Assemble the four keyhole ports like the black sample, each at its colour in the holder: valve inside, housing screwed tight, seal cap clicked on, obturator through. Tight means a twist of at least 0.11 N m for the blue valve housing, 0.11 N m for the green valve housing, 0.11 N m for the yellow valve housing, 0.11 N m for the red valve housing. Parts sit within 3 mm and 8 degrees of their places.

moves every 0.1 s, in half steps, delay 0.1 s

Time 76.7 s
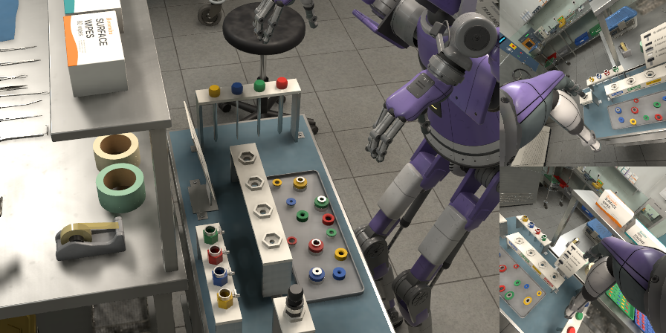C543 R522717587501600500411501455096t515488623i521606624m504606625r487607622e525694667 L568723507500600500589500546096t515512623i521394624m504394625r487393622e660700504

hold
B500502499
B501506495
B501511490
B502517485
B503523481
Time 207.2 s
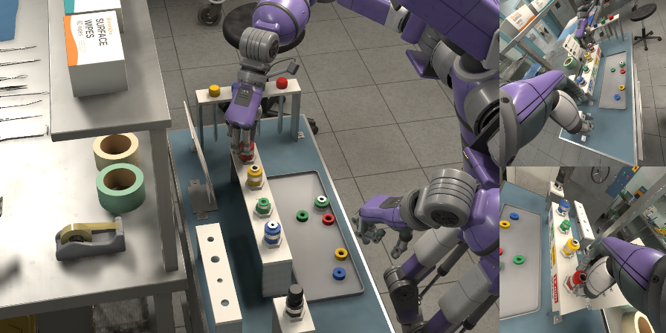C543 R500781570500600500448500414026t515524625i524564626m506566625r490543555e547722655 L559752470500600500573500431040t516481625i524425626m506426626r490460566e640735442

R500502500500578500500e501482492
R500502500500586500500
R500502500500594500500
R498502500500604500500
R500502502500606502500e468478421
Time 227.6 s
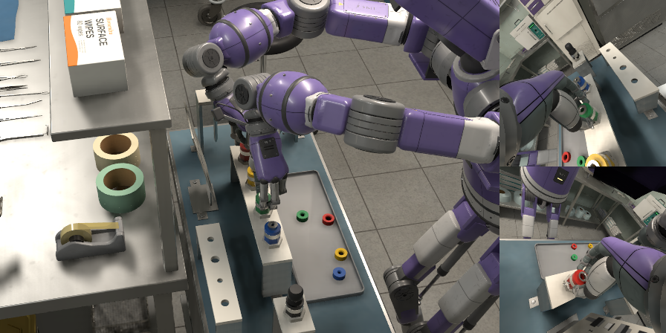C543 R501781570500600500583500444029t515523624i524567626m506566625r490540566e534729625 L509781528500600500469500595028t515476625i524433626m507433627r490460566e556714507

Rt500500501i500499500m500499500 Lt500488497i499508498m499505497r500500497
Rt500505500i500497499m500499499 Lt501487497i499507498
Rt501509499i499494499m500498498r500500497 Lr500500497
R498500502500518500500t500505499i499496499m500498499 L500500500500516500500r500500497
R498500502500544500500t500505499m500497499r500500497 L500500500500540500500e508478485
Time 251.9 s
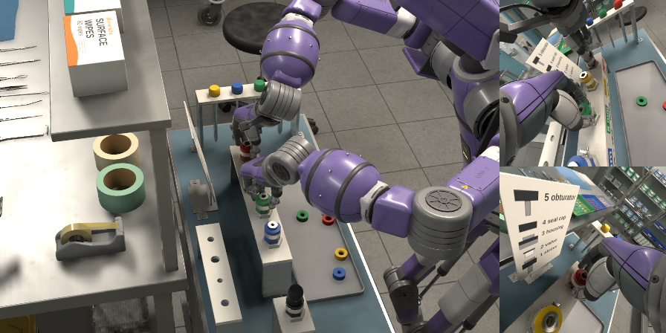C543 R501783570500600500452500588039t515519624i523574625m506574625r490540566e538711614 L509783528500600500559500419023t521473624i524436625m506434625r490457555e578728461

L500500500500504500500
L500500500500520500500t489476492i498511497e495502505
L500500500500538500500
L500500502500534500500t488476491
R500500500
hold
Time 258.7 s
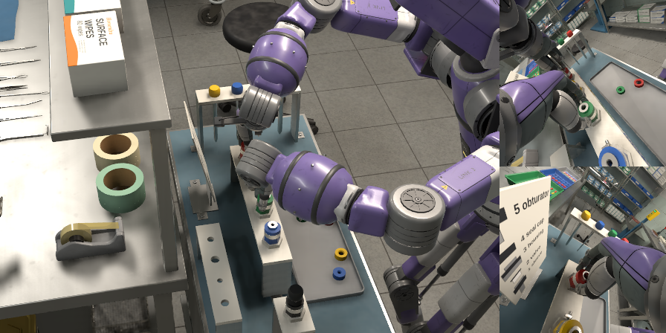C543 R500782570500600500492500600025t511527624i525565625m506569626r490543555e537714607 L508782528500600500504500400024t513474624i524433626m506437624r490457555e570734468

Rt499498500i500502500m500502500 Lt501501500i500498500m500497500
Ri500502500m500502500 Lt501502500i500497500m500497500
Rt501494500i499506500m500505500r500499502 Lt502505500i500494500m500493500r500501502
Rt503494500i499508499m500504499r500499505 Lt502507500m500490500r500501505
Rt504495500i499507499m500502499r500499506 Lt502505500r500501505
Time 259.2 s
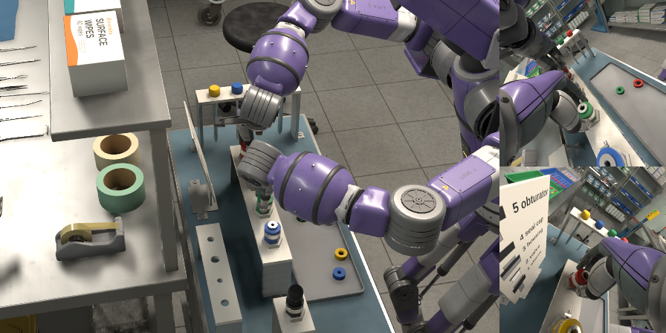C543 R501783570500600500492500600034t510523624i525570626m506574626r490543556e537714607 L509783528500600500504500400034t514479624i523428626m506431624r490457556e570735468

Rt504498501i499503500r500499505 Lt501501501m500496501r500501505
R500496502r500499505 Lr500501505
R500478502t502500500r500499504 Lt500499500r500501505
R500460498500492500500t501500500i500499500r500499503 L500496500r500501504
R501458492500456500500r500499502 L500478500
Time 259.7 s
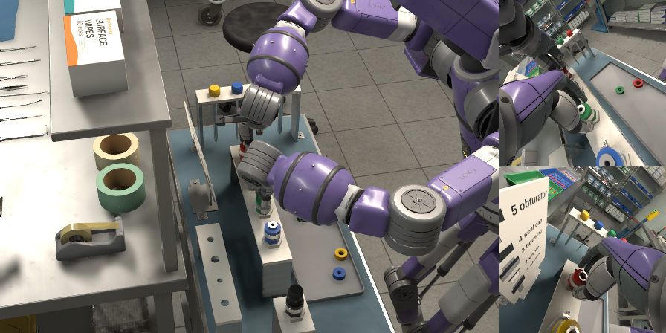C543 R501779570500600500492500600040t514520624i523575625m506575625r490541565e537712607 L509783528500600500504500400041t515481624i523426626m506425625r490459565e570735468

R502466486500418500500e515458536 L500462498500492500500e505472495
R504480481500400500500e514462549 L501458492498458500500
R506492481500396500500e511476559 L504464483498424500500
R505496479500396500500e510486567 L505476479500406502500
R506502483500402498500e509498569 L506492481502406500500
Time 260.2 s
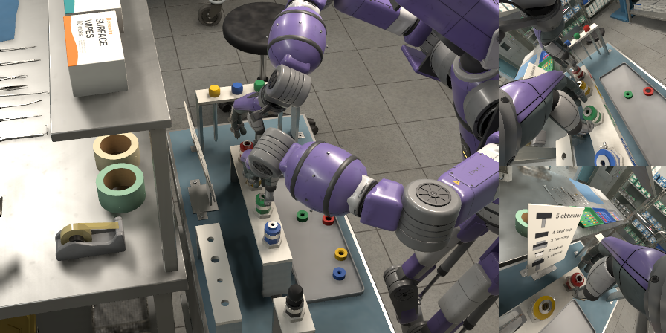C543 R502773565500600500424500564040t515519624i524574625m506575625r490540566e541704621 L509774526500600499541499409041t515481624i523426626m506425625r490460566e579725461

R502502484500406500500e509506571 L504498481502406500500
R502502486500410500500e511510569 L504500483500410500500
R504504485500410498500e510518565 L504504483500410500500
R504502483500404498500e511524569 L502500482500404500500e498474512
R502506482500402498500e510532561 L503502479500402500500e482480520
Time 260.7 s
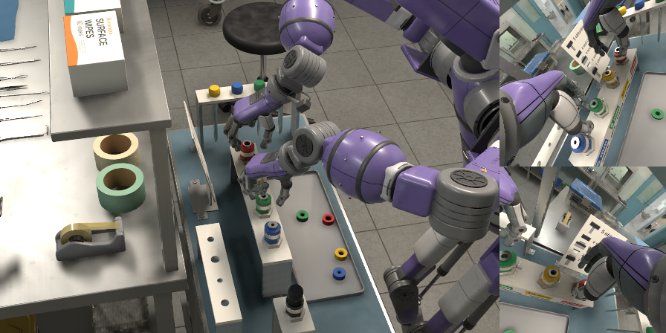C543 R503773561500600501401500484040t515519624i524574625m506575625r490540566e543707639 L511774521500600499595500469041t515481624i523426626m506425625r490460566e585713460

R502506482498402498500e506534548 L502504480500402500500e472480532
R500502484498406498500e502534534 L502502480500406502500e465478541
R500502486498410500500e494540519 L502504482500408500500e460480547
R500502484498414500500e484554502 L502502482498412498500
R502506484500412498500e474582489 L504504481498412498500
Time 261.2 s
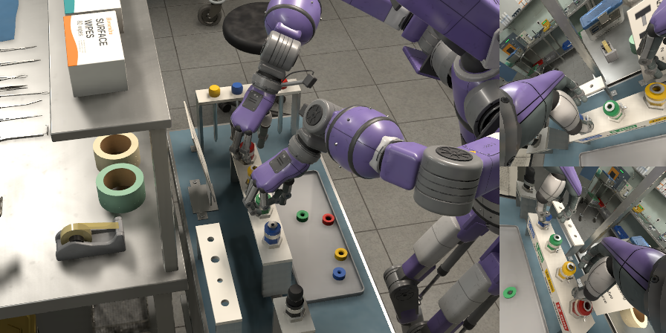C543 R504774556500600500449500414040t515519624i524574625m506575625r490540566e542718646 L511774516500600501586500552041t515481624i523426626m506425625r490460566e576708470

R502504482500404498500e470586469 L504504481500406500500
R502504482500398500500 L503504479500400500500
R503504479500392500500 L505504477500394498500
R503506479500392500500 L505506479500396498500e463506557
R503510479500396500500 L506512481500402498500e469500556
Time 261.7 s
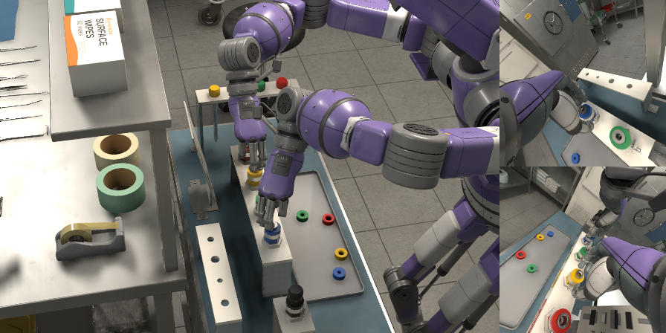C543 R504775552501600500536500407040t515519624i524574625m506575625r490540566e534733629 L512775510499600500513500599041t515481624i523426626m506425625r490460566e565709484

R504518483500418500500 L504518485500422498500e476500547
R503530492500456502500 L503530492500460498500e485504528
R502532500 L500530498500488500500e492506513
hold
hold
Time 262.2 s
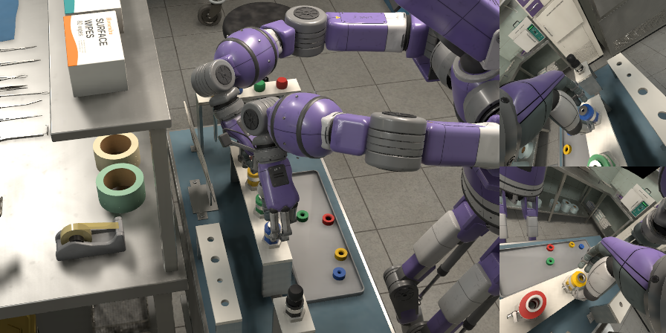C543 R505781549500600499575499434040t515519624i524574625m506575625r490540566e533736616 L513781507500600500469500595041t515481624i523426626m506425625r490460566e562710491

R498500498
L500502500500500500500
hold
hold
hold
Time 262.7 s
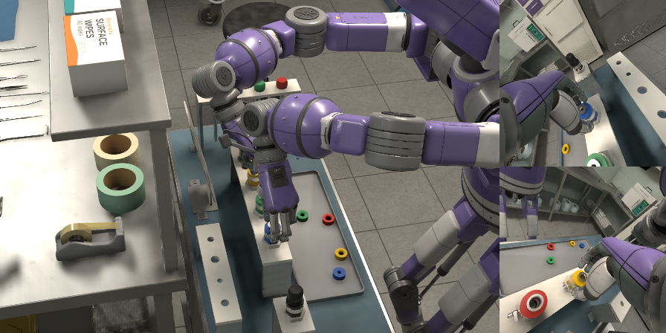C543 R505781549500600500575500433040t515519624i524574625m506575625r490540566e533736616 L513781508500600500469500595041t515481624i523426626m506425625r490460566e562710491

Rt500503500i500498500m500498500 Lt500498501i500504500m500502500
Rt500505500i500495500m500496500 Lt500496501i500506500m500505500
Rt500505500m500496500 Lt500495500i500507500
Rt500505500i500496500m500496500 Lt500494500i500507500m501505500
Rt500505500i500496500m500496500 Lt500494500i500502500m501505500
Rt500499500i500496500m500496500 Lt500495500i500501499m500505500
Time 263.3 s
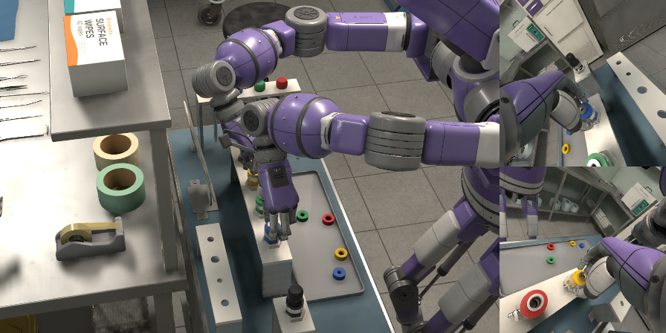C543 R505781549500600500575500433030t515524625i524569625m506570625r490540566e533736616 L513781508500600500469500595029t515476625i524432626m506431625r490460566e562710491

Ri500495500m500496500 L500500500t500500499m500506500
Ri500501500m500496500 Lt500495499i500506499m500502499
Rm500495500 Lt501490498i499508499m500503498r500500497
Rt501503500i500499500m501500500 Lt500490498m500502498
Rt501508499i500495499m500499499r500500499 Lt501490498m500503499
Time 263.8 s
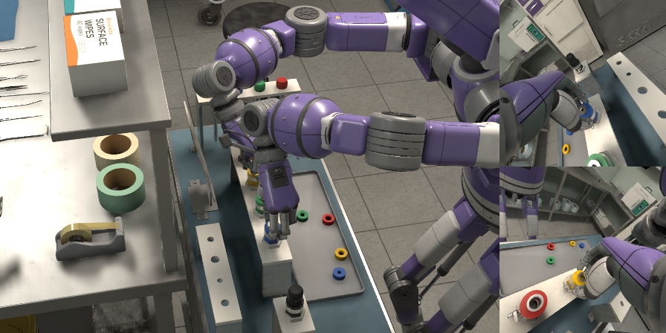C543 R505781549500600500575500433030t514522625i524568625m506565626r490540566e533736616 L513781507500600500469500595027t515475625i524433626m507433625r490460565e562710490

Rt501511498i499493499m500497498r500500497 Lr500500497
R500502500500502500500 L500500500500502500500t501490498
R500502500500522500500i499495499m500495499r500500497 L500500500500524500500r500500497
R500500500500548500500m500496499r500500497 L500500500500548500500i499507498m499504498r500499497
R500500502500576500500t501509498i500494499e510492583 L500500502500574500500
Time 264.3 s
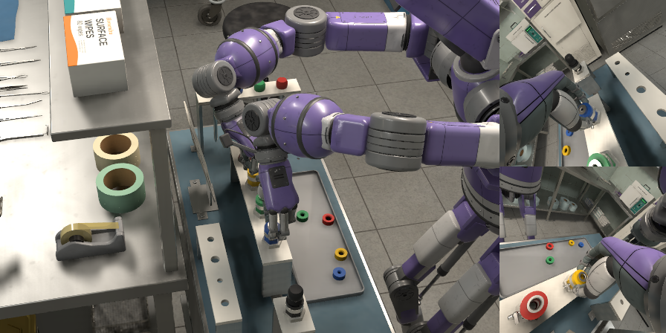C543 R505781549500600500567500425026t515524625i524566626m506565625r490540563e533737621 L513781507500600500480500598027t515474625i524433626m507433625r490460560e564709488

R500502502500594500500t501511498m500495499r500500497 L500500500500592500500t501489497i499508498r500499497
R500500502500602500500t501512497i499493498m500494498r500500497 L500500500500602500500t501488497m500504499e547478440
R502502502498598500500 L500500500500598500500t501487497i499508498m500505499r500499498
R502500502498594500500t502512497r500501498e520448548 L500498500502594500500
R502500502498588500500r500501498 L502500500502586500500i499509498r500499499
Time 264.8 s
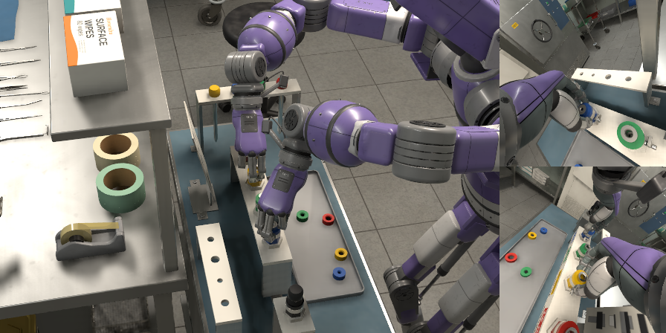C543 R505781549500600500489500401026t513525624i524566625m507566625r490540558e538729640 L513781508500600499560500580026t515474624i524433626m506433625r490458557e575705473

R500500502500586500500t503512498 L502500500500584500500e554528429
R500500500500584500500e503468492 L500500500500582500500
R500500500500584502500r500501499 L500500500500584500500
R502500500500586502500 L500500500500586500500
R500500500502590502500 L502500500502588500500
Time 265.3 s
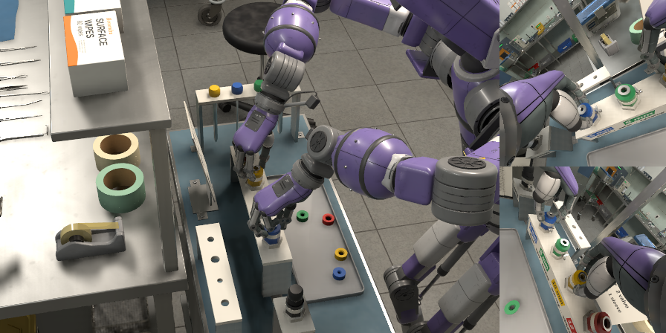C543 R505781549500600500423500436026t514525625i524566625m507565625r490542556e538720637 L513781508500600499599500516026t515474624i524433626m506433625r490457556e589712457

R500500500502588500500e487480431 L500500500502586500500
R500500500500582500500 L500500500500580500500
R500500500500578502500 L500500500500576500500e506536485
R500500500502578502500e493496457 L500498500500578500500e496562486
R500500500502580500500e496494420 L500500500500582500500e481574494
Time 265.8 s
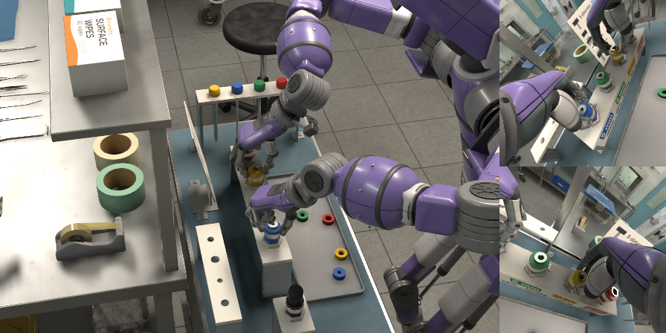C543 R505781549500600499400500506026t514524625i524566625m507565625r490542556e536718621 L513781508501600500584499445026t515474625i524433626m506434625r490457556e592722452

R500500498504588500500 L500500498500588500500
R502498498502594500500 L500500500500594500500
R502498500502600500500e507506412 L500500502502600500500
R502500500502604500500e517492407 L500500502502604500500
R502498498502598500500e522488415 L500500500500598502500
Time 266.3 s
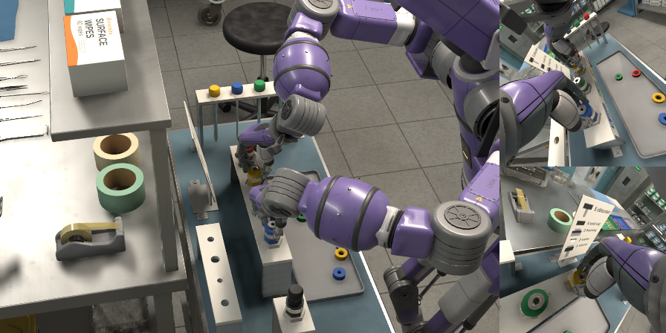C543 R505781549500600500438501579026t514524625i524566625m507565625r490542556e537718599 L513781507501600500515500401026t515474625i524434626m506434625r490457556e579732459

R502498498500586500500 L500500502500586502500t499488497m501504498
R500498498500562500500e502538464 L500500502498564500500
R500498500502534500500 L500500502498536500500
Rt503512497m499494498r499501500
Rt503510498i499495499m499495499
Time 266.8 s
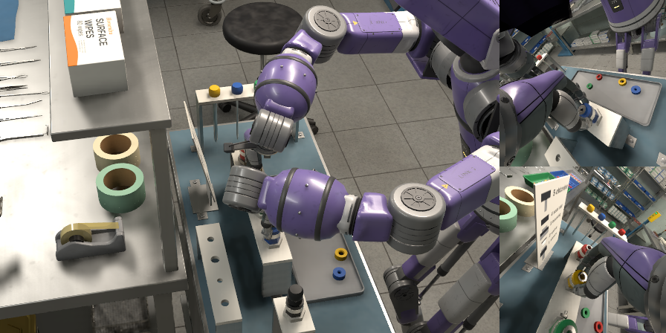C543 R505781549500600500490500600026t514524625i524566625m507565625r490542556e538722589 L513781508500600501459501409026t514475624i524434626m507434625r490457556e570734469

Rt503509498m499496499
Rt501509498
R500500500t500506499i500496499m500498499 Lt501492498i499505499m500503499
Rt500501500i500499500m500499500 Lt500498500i500501500m500501500
R500500500498496500500t500499500i500501500m500501500 L500500500500496500500t500501500i500499500m500499500
